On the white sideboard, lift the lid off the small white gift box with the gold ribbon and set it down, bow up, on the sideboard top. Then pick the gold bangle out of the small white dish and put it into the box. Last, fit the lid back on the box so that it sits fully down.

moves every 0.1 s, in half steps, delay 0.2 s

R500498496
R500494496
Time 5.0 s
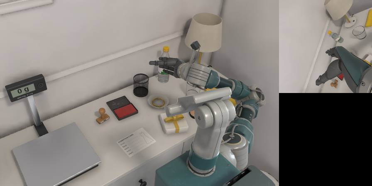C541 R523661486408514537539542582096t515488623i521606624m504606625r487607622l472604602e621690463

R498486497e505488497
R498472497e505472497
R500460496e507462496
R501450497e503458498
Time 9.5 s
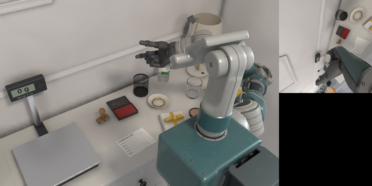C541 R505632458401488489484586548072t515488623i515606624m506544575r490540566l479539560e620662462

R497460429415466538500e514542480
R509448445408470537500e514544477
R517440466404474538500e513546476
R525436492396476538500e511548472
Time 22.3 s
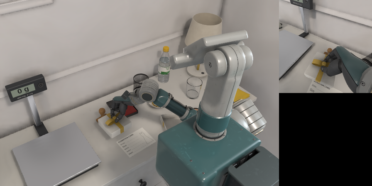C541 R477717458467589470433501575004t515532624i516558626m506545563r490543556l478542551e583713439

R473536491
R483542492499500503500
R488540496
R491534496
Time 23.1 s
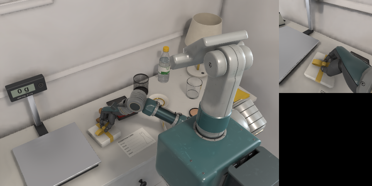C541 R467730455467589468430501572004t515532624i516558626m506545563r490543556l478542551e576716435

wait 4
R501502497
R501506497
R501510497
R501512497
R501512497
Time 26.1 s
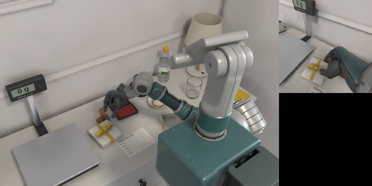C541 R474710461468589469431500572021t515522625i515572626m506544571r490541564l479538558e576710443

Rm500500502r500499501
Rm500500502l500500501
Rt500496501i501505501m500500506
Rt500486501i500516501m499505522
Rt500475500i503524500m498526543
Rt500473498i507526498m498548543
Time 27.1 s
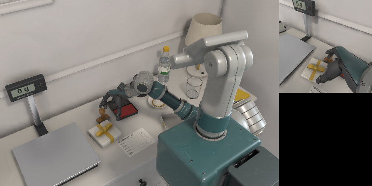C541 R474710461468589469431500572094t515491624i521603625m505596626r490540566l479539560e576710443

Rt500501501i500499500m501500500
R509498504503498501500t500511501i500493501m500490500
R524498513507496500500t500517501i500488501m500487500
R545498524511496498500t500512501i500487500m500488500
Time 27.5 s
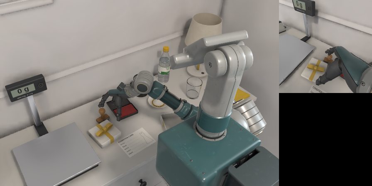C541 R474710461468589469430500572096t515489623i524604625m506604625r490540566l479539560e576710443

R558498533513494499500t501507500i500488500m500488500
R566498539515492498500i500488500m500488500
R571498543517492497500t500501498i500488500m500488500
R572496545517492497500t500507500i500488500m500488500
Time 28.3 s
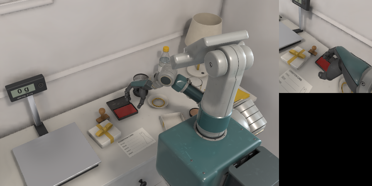C541 R501709479473595486423488563044t515513625i524572626m506572625r490540566l479539560e601704446

R571508543517492497500t500511500i500497500m500497500
R571512543517492497500t500501500m500498500
R571516543515492498500t500504499i500496499m500496499r500500499l500501499
R571520543515492498500t500503500i500499500m500499500r500501500l500501500
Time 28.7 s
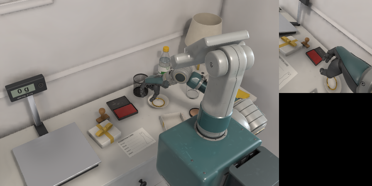C541 R517711489475597497419481556025t515525625i524565626m506565625r490540566l479539560e616698444

R570522542515492498500t500503500i500499500
R561522535515494498500t500506499i500498500m500498500r500500499l500500499
R551518530512496497500t500501500i500501500m500501500r500499500l500499500
R540514523509496499500t500501500
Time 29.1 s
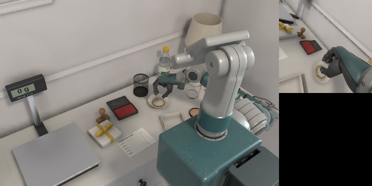C541 R533716499477597506416476548021t515527624i524563625m506564625r490541566l479540559e629692440

R528510516506496499500r500500501
R516506507
R505500501502500499500
hold
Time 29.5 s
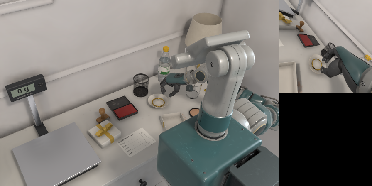C541 R540719504477597512414475544020t515529624i524564625m506564625r490540566l478539559e635688438

hold
hold
hold
R501506495505500509500
R503514493508500516500
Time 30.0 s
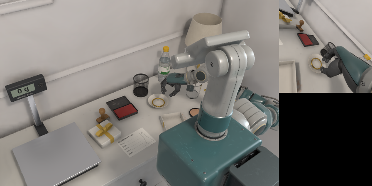C541 R541719505478597512414474544020t515529624i524564625m506564625r490540566l478539559e636688438

R507522489512498523500
R509526488515498528500
R510528489515500528500
R507528493514500527500
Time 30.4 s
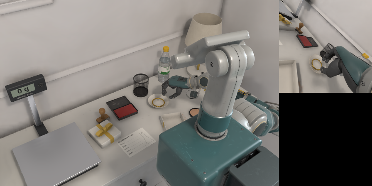C541 R542722504465592518418460541020t515529624i524564625m506564625r490540566l478539559e638691432

R504532495510500520500
R501536495506500510500
R500538496
R500536496
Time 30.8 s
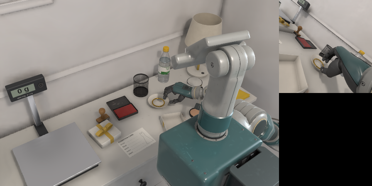C541 R543729503450582526427443538020t515529624i524564625m506564625r490540566l478539559e637700421

R499520498500500500500
hold
hold
hold
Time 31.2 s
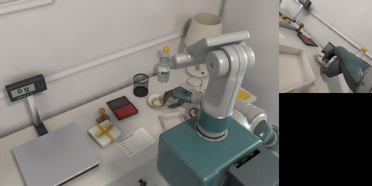C541 R543735503449582527427443537020t515529624i524564625m506564625r490540566l478539559e634705417

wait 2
R498502497
R498506497
R501508497
R501508497
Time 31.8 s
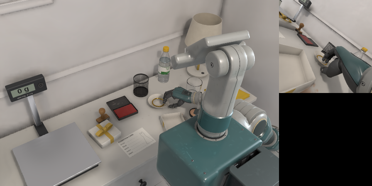C541 R543735503449582527427443537020t515529624i524564625m506564625r490540566l478539559e634706417

R499508498
R499498498
hold
hold
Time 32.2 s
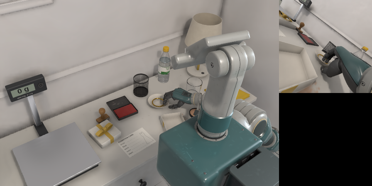C541 R543737503449582527427443537019t516531624i524564625m506564625r490540566l478539559e633707417

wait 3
R493498500
R488498503
R484498505
R486500504t500502500i500497500m500498500
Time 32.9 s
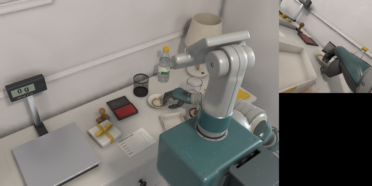C541 R542736503449582527427443537020t515529624i524564625m506564625r490540566l478539559e632706417

R491502501t499500500i500495500m500495500
R496504498i500495500
R500506496t500499500i500495500m500495500
R501508497i500495500m500495500
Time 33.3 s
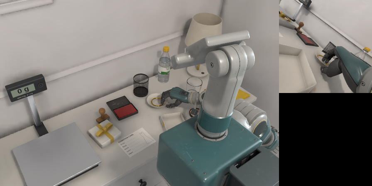C541 R540736505449582527427443537017t515530624i524562625m506562625r490540566l478539559e631707419

R499506498498500501500i500495500m500495500
Ri500499500m500495500
Rt500501500i499498499m500499499r500500499
Rt501505499i499497498m500499498r500500497l501501498
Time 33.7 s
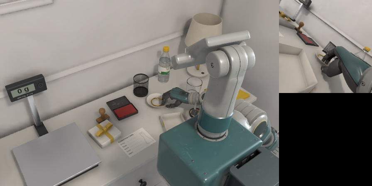C541 R540737504449582527427442537010t515532623i524557626m506557626r490540566l478539559e630707419

hold
Ri500496499m500497499r500500497l501501497
Rr500500497
hold
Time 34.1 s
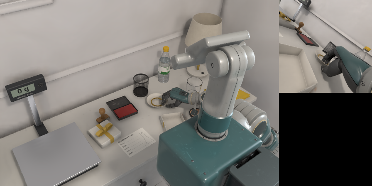C541 R540737504449582526427442538008t515533623i524557625m506556625r490540564l479539558e630708419

Rt500504499r500500497l500500498
R496498498
R495490499501500502500
R493484500502500503500i499496499r500501498l500501498
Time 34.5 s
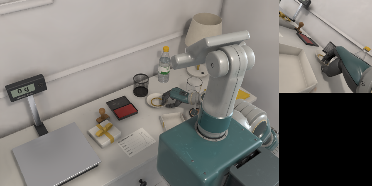C541 R540737505449582526428442538008t515533623i524557626m507556625r490540560l479540555e630708419

R494480501502500503500
R496480500502500503500
R495480499i499497499r499502499
R495480499t501506499
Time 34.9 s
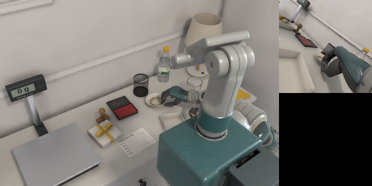C541 R538734505447580527429440537008t515532624i524556626m507555625r491541558l479541553e630708419

R495480499
R495482499
R496480500501500497500
R496478500498500492500
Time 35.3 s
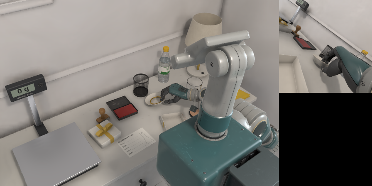C541 R537730505446580527429440537007t515533624i524556626m507555625r490542558l479541553e630707421

R496476498495500491500
R498476497494500490500
R498474497495500489500e518462529
R499476498495500489500
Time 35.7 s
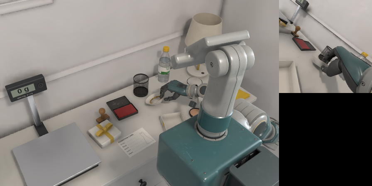C541 R537726506451583525426445538007t515533624i524556626m507556625r490542558l479541553e633702425

R499480498495500489500
R498482497495500489500
R500484496494500490500
R501486495494500490500
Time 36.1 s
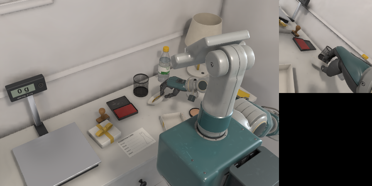C541 R537722506458588522422453540007t515533624i524556626m507556625r490542558l479541553e636695430

R501488495495500489500
R500486496495500489500
R500486493494500487500
R499486487493500485500
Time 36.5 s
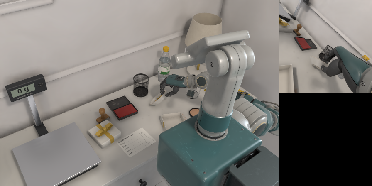C541 R538720505465592518418461542007t515534624i524556626m507556625r490542558l479541553e636691434

R498484482493500485500
R495482477493498485500
R494484471493498485500
R491486459494498487500
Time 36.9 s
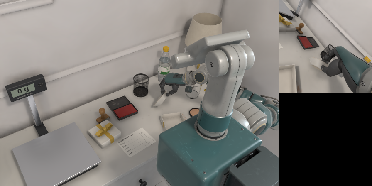C541 R538717503475596513415472544007t515534624i524556626m507556625r490542558l479541553e636688438

R488490449494496490500
R486494446495496491500
R484496447496496493500
R484496447496496493500
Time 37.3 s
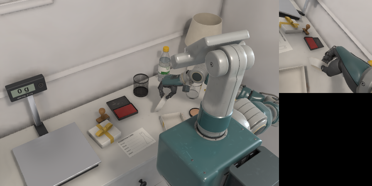C541 R536715494484598508411482543007t515534624i524556626m507556625r490542558l479541553e635685440

R484496447496496490500
R483498445496496490500
R484500447495496491500
R484500451495496491500
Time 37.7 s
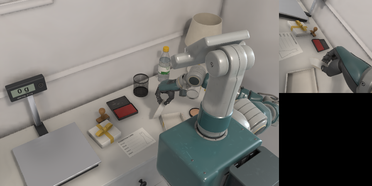C541 R533715483490599505409489541007t515534624i524556626m507556625r490542558l479541553e634686441

R485500456496496490500t500506498m499497499
R487500468496496490500
R490502483496498490500
R490502495496500490500
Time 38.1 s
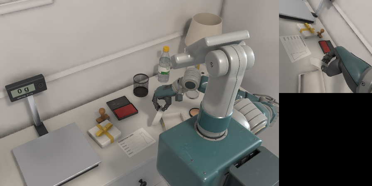C541 R530716473497600501408496538006t515534624i524556626m506556625r490542558l479541553e631688442

R489502497496500490500
R488504500495500491500
R488504503496500493500
R486502504498500492500
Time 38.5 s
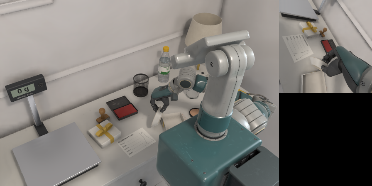C541 R528716472504600498407504538005t515535623i524555625m506555625r490542558l479541553e626690445

R486500504498500492500t500504499
R483502503496500490500
R483502503498500492500
R483500503498500492500
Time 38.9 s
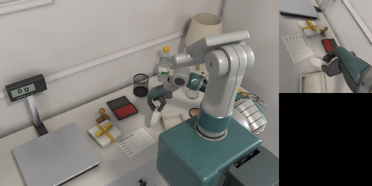C541 R525717473510599496408511538004t515535623i523555625m506554625r490542558l479541553e620691448

R485500502498500492500
R485500502499500494500
R485500502499500494500
R485502502
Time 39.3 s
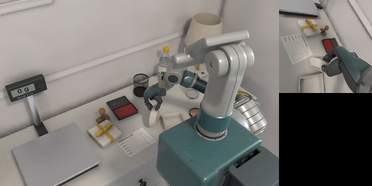C541 R522717474516599493409517537004t514535623i523554625m506554625r490542558l479541553e613692452

R485502502498500497500
hold
hold
hold
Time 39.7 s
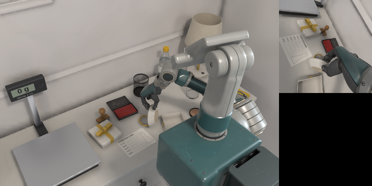C541 R519717476519598492409521537004t514536623i523555625m506555625r490542558l479541553e607693454

hold
hold
R509494495502500503500
R518488491504500510500
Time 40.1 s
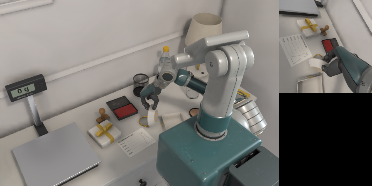C541 R519717476519598492409521537004t514536623i523555625m506555625r490542558l479541553e607693454

R522484494506502513500
R522482498506502513500t501504499
R521480508507502515500m500498499
R520482518508502516500
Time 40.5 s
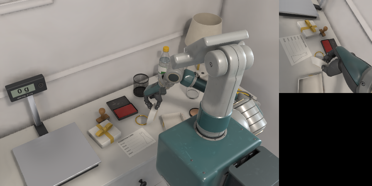C541 R523715475513599494409514538004t514536623i523555625m506554625r490542558l479541553e613692452

R520486530507502515500
R521490541505502511500
R518494548505504511500
R516498549506504510500
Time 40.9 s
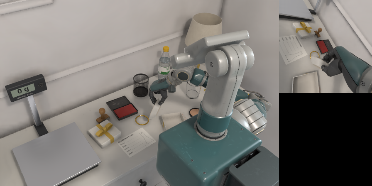C541 R527712481502600499408502540003t515536623i523555625m506554625r490542558l479541553e622689449

R515498547505504509500
R512502547504504507500
R509504549504504507500
R507506550504504507500
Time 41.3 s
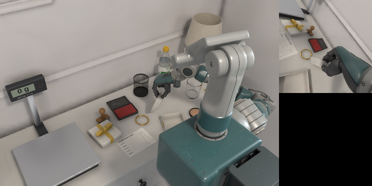C541 R530712492495600502410494542003t515536623i523555625m506554625r490542558l479541553e626688447

R507506550505504509500
R507510545505504509500
R506516534506504510500
R507522519507502512500
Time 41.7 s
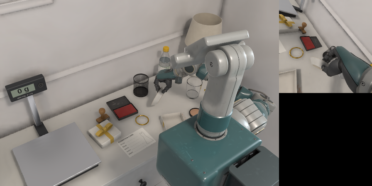C541 R532713503489599506411488545003t515536623i523555625m506554625r490542558l479541553e625688447

R509522504506500513500
R510516496507500515500
R512512493508500514500
R513510490508500514500
